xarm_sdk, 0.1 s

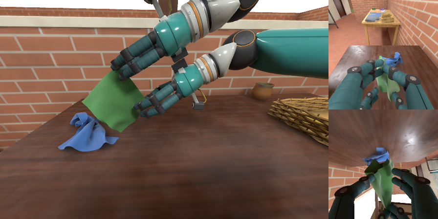R 452 50 138, 0 86 -51, -100 1 2, 37, tips 0 -27 146, 12 27 147, -12 26 147. L 443 88 223, 0 87 -49, 100 -1 -1, 0, tips 0 7 143, 12 -7 145, -12 -6 145. Base. Head 0 29. Camera 199 0 260, 88 0 -48, 0 -100 0
right.set_servo_cartesian([451.7, 49.5, 138.3, 177.6, 59.5, -92.8])
right.set_gripper_position(248)
right.move_thumb(0.0, -27.4, 145.5)
right.move_index(11.5, 26.7, 146.9)
right.move_middle(-11.5, 26.5, 146.8)
left.set_servo_cartesian([442.9, 88.4, 222.7, -179.1, -60.3, 88.8])
left.set_gripper_position(0)
left.move_thumb(0.0, 6.8, 143.3)
left.move_index(11.5, -7.0, 145.3)
left.move_middle(-11.5, -6.3, 145.2)
base.move(0.0, 0.0, 0.0)
head.move(0.0, 28.6)

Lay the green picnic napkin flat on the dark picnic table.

right.set_servo_cartesian([453.7, 49.5, 138.3, 177.6, 59.5, -92.8])
right.set_gripper_position(255)
right.move_thumb(0.0, -27.8, 145.5)
right.move_index(11.5, 27.2, 146.8)
right.move_middle(-11.5, 27.0, 146.8)
left.move_thumb(0.0, -0.4, 139.7)
left.move_index(11.5, 0.0, 142.3)
left.move_middle(-11.5, 0.0, 142.3)
head.move(0.0, 28.8)
